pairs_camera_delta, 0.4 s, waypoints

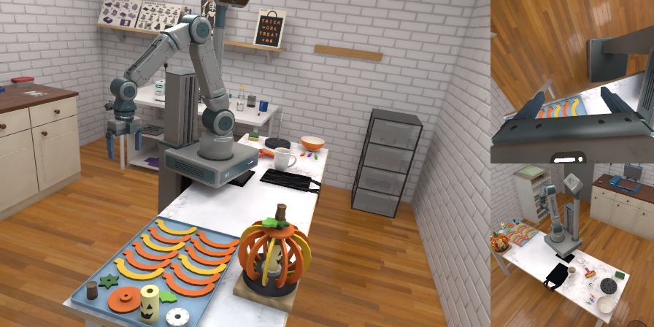R -433 -45 1285, -11 92 38, 52 -27 81, 110. Base. Camera 738, 11 -92 -38

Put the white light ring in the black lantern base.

position x=+67 y=+87 z=-94 rotation rx=-0.2 ry=-19.0 rz=+2.8 grip=-43 | base forward=+0 left=+0 turn_left=+0.0
